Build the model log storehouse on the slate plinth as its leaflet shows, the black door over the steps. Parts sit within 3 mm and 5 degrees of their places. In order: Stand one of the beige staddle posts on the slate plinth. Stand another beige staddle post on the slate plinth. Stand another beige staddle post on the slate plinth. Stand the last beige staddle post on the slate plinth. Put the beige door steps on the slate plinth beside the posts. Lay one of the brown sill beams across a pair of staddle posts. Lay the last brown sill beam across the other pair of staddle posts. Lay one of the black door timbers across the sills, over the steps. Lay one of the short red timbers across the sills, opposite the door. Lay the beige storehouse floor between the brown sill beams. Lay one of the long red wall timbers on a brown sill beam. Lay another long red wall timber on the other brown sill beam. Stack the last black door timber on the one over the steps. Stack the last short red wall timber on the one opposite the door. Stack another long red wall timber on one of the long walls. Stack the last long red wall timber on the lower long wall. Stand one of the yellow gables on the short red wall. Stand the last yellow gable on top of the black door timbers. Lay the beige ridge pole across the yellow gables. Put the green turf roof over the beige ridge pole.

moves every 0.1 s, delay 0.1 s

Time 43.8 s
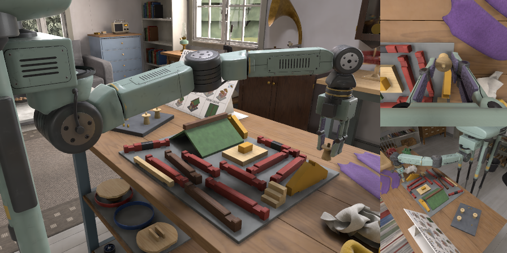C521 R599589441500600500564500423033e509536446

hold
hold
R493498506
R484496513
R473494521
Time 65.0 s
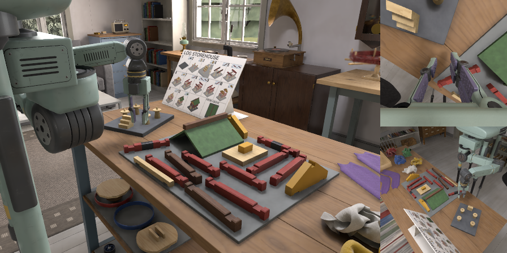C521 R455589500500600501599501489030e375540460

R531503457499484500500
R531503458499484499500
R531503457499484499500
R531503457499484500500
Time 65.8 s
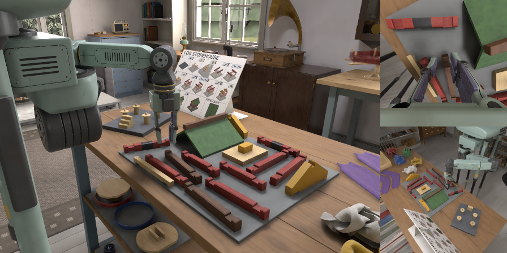C521 R482592462500600501593500536030e391530469

R523502469499488500500
R516503478499491500500
R512505484499494499500
R507506491
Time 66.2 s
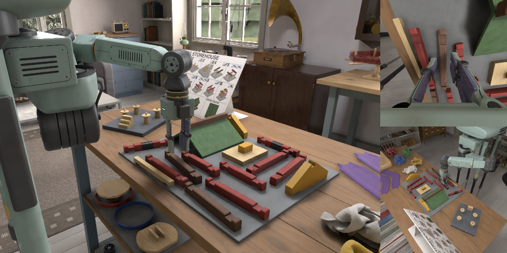C521 R491593450499600500586501551030e404524474

R503506496500499499500
R501504499
R500502500500500500500
hold
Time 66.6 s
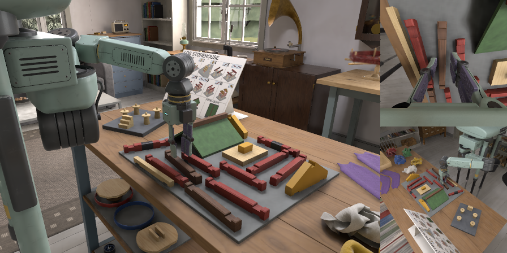C521 R492595448500600500585500552030e407524475

hold
hold
R498507500
R496515500
R497516500
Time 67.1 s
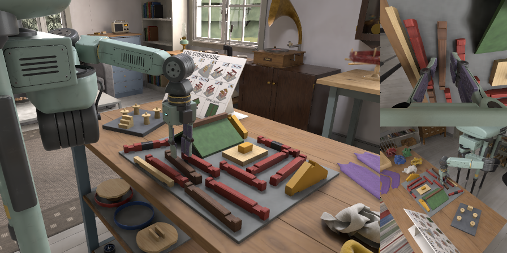C521 R492596448500600500585500552030e407525476

R499514500
R500510500500501500500
R500506500
R500503500
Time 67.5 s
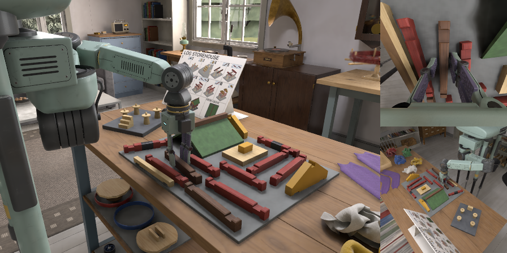C521 R491603448500600500586500552030e407527476

R500502500
hold
hold
R500500500500500500479
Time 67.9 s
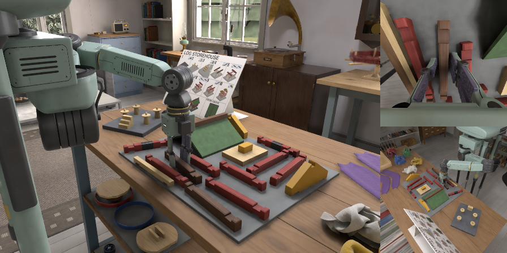C521 R491604448500600500586500552030e407528477

hold
hold
hold
hold
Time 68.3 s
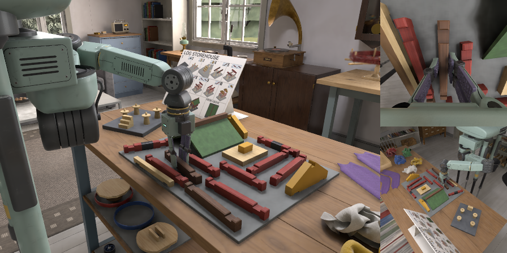C521 R491604448500600500586500552020e407528477

hold
hold
hold
R500498500
